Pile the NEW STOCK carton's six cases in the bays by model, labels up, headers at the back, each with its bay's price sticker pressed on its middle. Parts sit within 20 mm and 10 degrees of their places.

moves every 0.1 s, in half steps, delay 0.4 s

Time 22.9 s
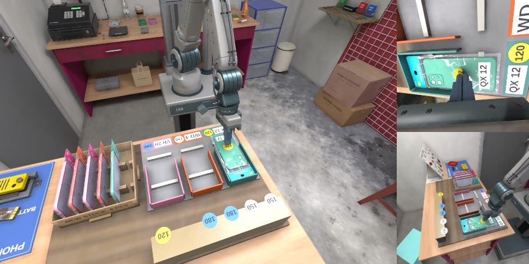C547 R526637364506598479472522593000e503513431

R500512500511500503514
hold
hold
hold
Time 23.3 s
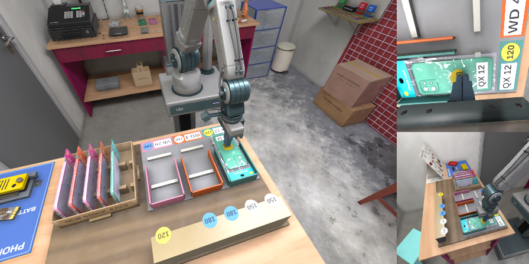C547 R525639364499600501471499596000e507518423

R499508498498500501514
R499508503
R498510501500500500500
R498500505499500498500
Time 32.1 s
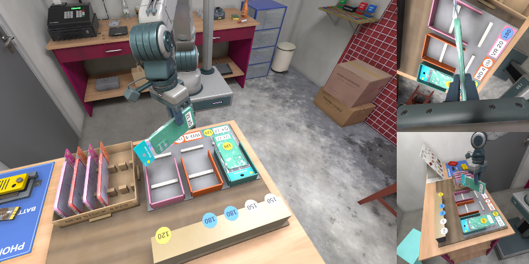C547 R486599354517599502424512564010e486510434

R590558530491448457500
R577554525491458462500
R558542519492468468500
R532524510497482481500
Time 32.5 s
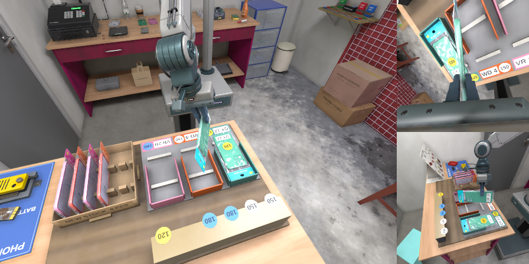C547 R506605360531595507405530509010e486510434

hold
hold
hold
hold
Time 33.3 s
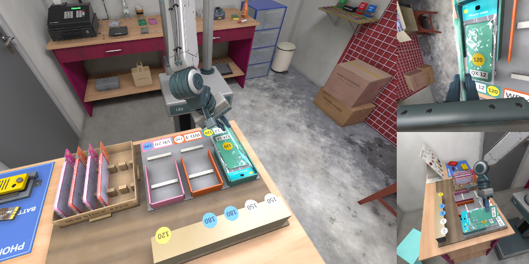C547 R523617366553583516421556476010e486514425

R516538505
R514528504500500500530
R507514501
hold
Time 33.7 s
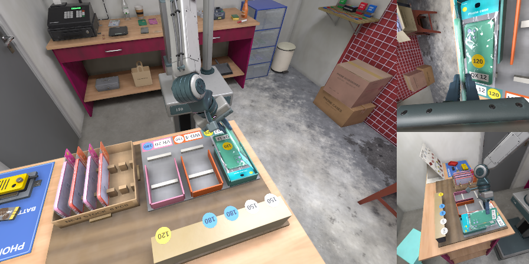C547 R525622366553583516421556476010e486515422

hold
R498500501
R489506497
R478512493
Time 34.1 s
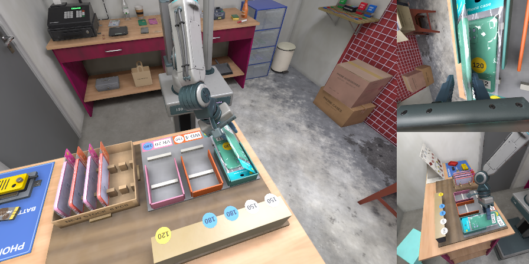C547 R528628367553583517420556476040e487517419

R470520491
R468526490
R469528492
R473524492
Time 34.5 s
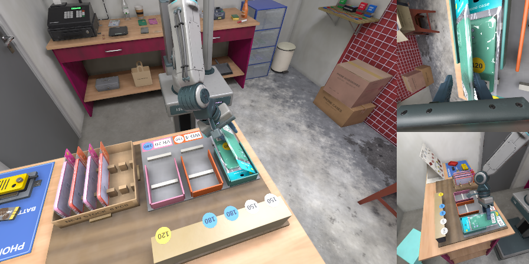C547 R527629367553583517420556476040e487517418

R478516493
R481510494
R484500495
R484490495
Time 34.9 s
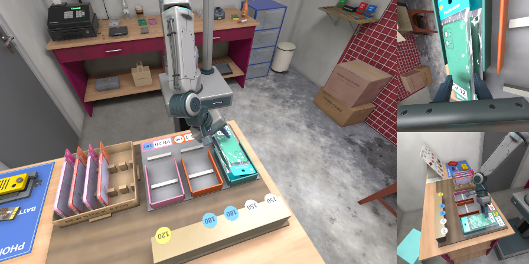C547 R520634365553583517420556476040e484520413

R489480497
R493476499
R497482499
hold
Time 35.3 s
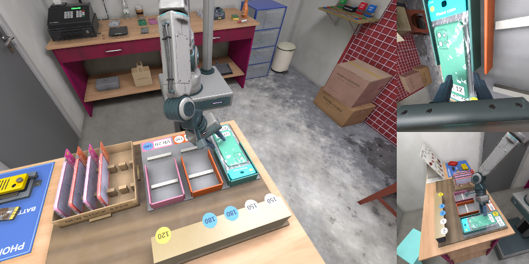C547 R517635364553583517420556476040e483521412

R500500500
hold
hold
R500496500502518504492
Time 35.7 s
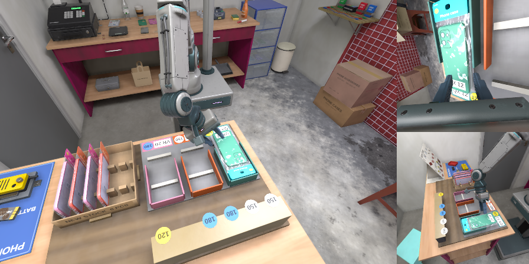C547 R516631363553583517420556476040e483519414

R501490497503538505500
R501484497504558507500
R502482495505572509500
R504482491506578511500
R509484486504580512500
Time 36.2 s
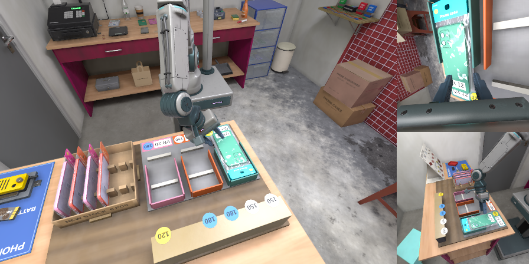C547 R516631363553583515419555480032e483519415

R511488478504580512500
R513490473506580511500
R513490473505576509500
R514490475505572509500
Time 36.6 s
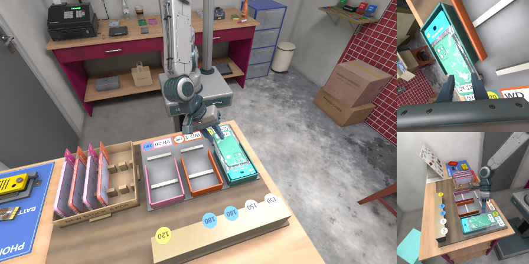C547 R516628362550586493416550520032e485513426

R509490470502568508500
R503492462499566507500
R481496447490556503500
R458496425480540501500
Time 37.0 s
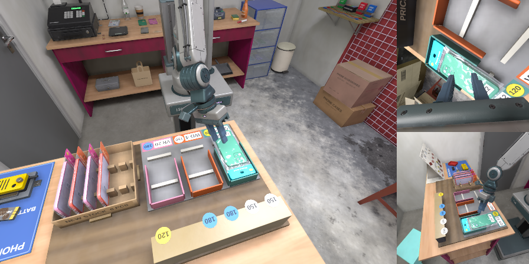C547 R519625357531591471439542567032e492510436

R442500420475524500500
R444500428475512500500
R450502438477504499500
R453500441478502498500
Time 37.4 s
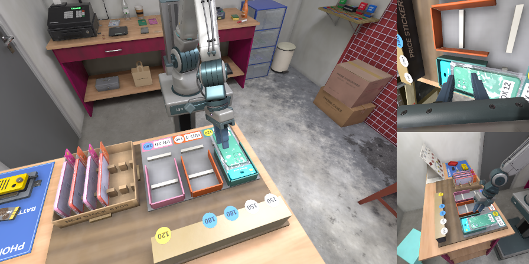C547 R519624350515591461467542585032e499511436

R455502445480502497500
R460500449480502497500
R461498452482500496500e430516466
R462498450482500496500e439520469
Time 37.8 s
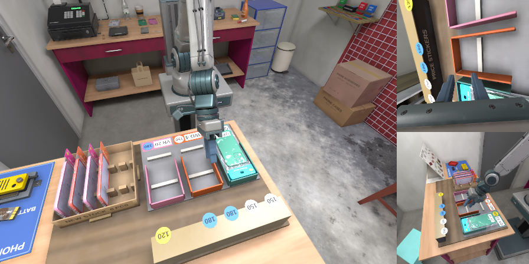C547 R508624335510583445476556580032e495513429

R456500437478498493500e422530460
R439504419471496488500e388550450
R425502404467494484500e357570446
R419504398463492481500e341592450
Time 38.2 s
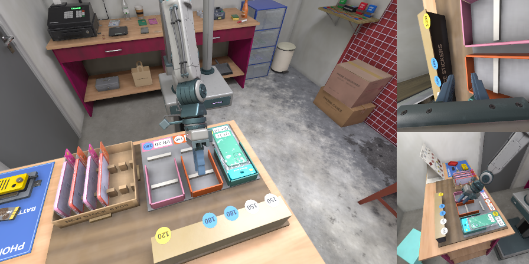C547 R499624324511575434478566572032e480516421

R425500404464492483500e352600460
R436502421470494486500e378598474
R459500447479496491500
R483500475
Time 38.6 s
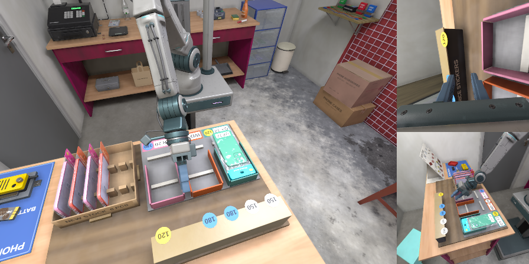C547 R488625309517561423482579558032e460525412

hold
hold
hold
hold
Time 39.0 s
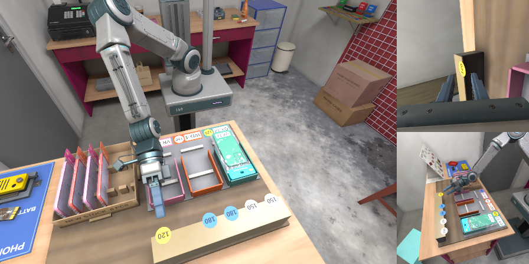C547 R475625292526541413488591539032e434544406

hold
R503506494
R508512485
R510518477
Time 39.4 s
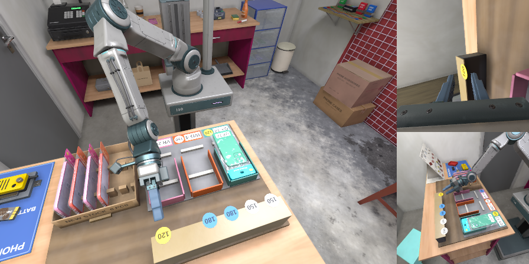C547 R475625292526541412488591539032e434544406

R509516475501500502500
R508512480
R506508486
hold
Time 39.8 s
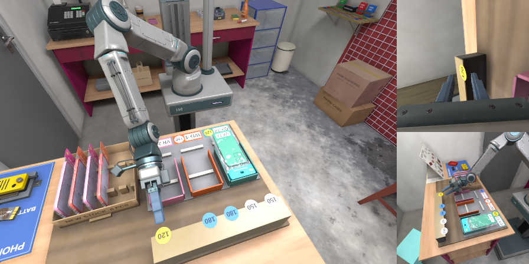C547 R476626290526541413488591539032e435545404

hold
R498500501
R498500501500500500468
hold
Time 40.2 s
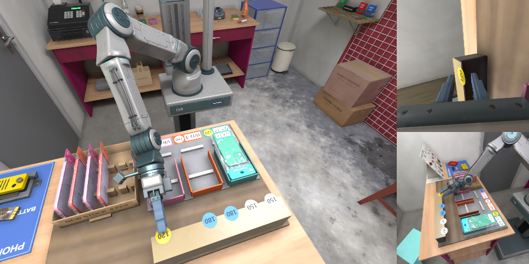C547 R478629286526541413488591539032e437548400

hold
hold
R500498500502502495500
R502494499504506486500
R502490499506508481500
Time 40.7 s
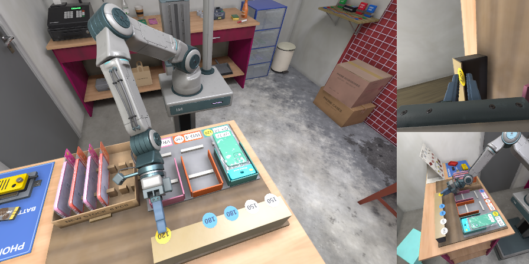C547 R477629286526541413488591539000e437548400

R501488502507510478500
R500490500504508482500
hold
hold
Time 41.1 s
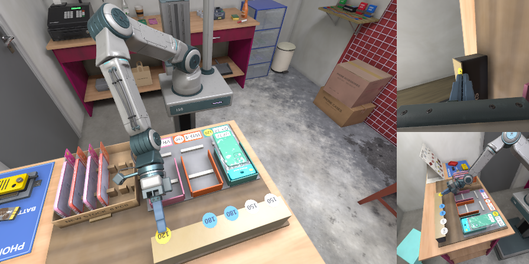C547 R478628286526541413494591541000e436549401

hold
R501494502504496507500
R501488506507494517500
R507482514510490524500
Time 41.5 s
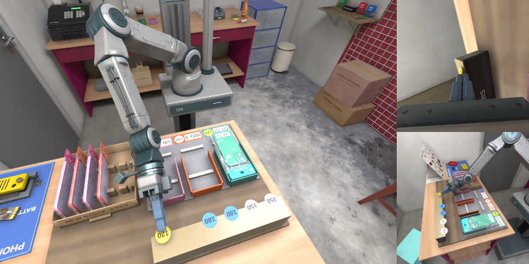C547 R478626286526541413504590543000e434549401

R518484529513490525500
R534488552517492520500
R548494574522494516500
R560498588526498511500
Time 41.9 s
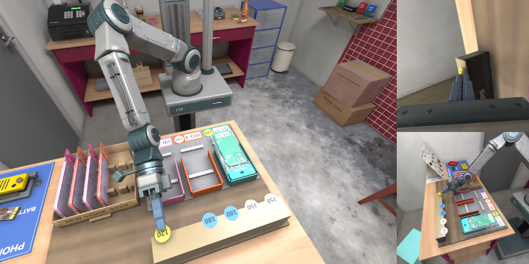C547 R478625287526545415497589546000e437546402

R563502594527500508500
R566504596527500508500
R565504599527500508500
R565502599526500507500
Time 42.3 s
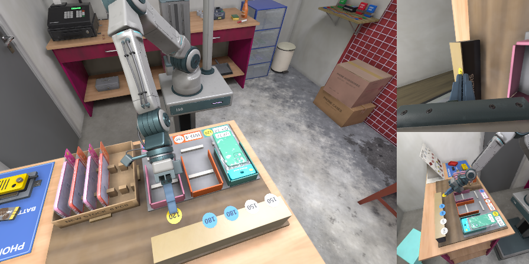C547 R485623298523559423483581556000e449533407

R565502597524500508500
R565504597524500508500
R568506595522500507500
R568506595522500507500
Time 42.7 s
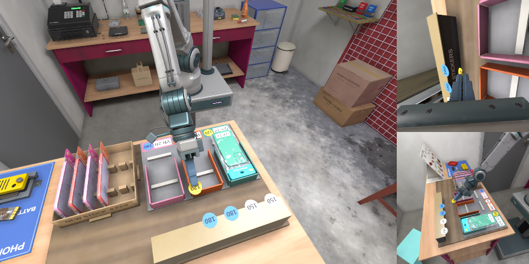C547 R498624318520573435479568570000e467521415

R565508594522500507500
R561510590522500507500
R555514584522500507500
R545516569519500506500
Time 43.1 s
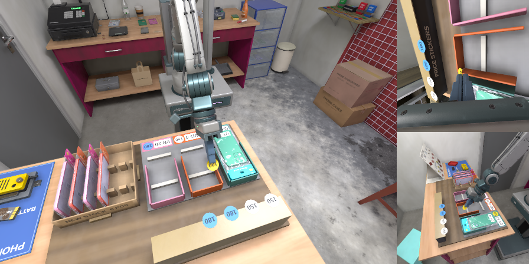C547 R511624337516583447476556580000e485513427

R536514551514500504500e512498510
R519508528508500503500e503500501
R507504510
hold
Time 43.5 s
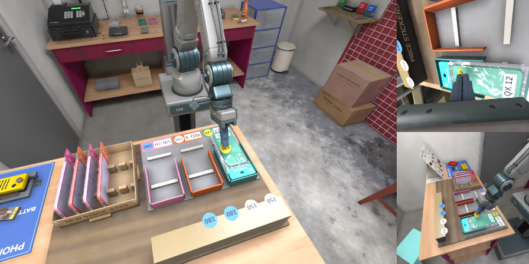C547 R523627355512591460474542587000e496511436

hold
R500498500
R499504503
R499512507503498501500
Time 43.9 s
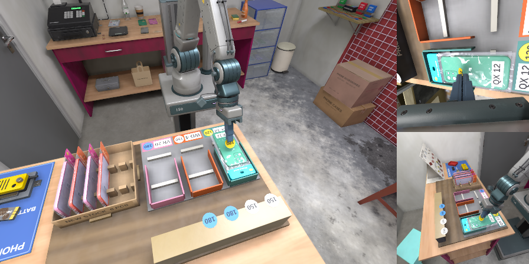C547 R526628360510593464474538589000e498510438

R499520512508498503500
R500524513512498505500
R500526513519500506500
R499524512524500508500
R498518505531500508500
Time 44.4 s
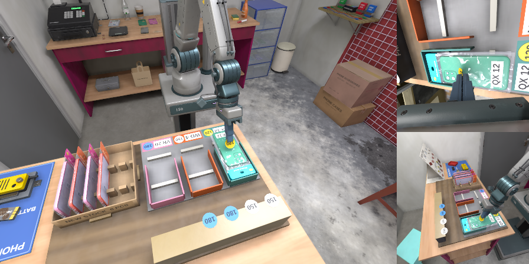C547 R526629360510593465473537589000e498510437

R497514504535500511500
R499510503532500510500
R500508500528500510500
R500508500522500507500
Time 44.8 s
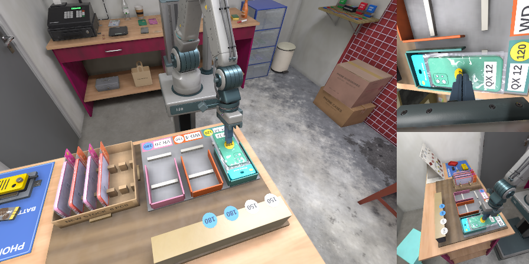C547 R526634363507597476472525593000e500512432

R500510500514500504500
R500510500508500503514
R498512501
hold
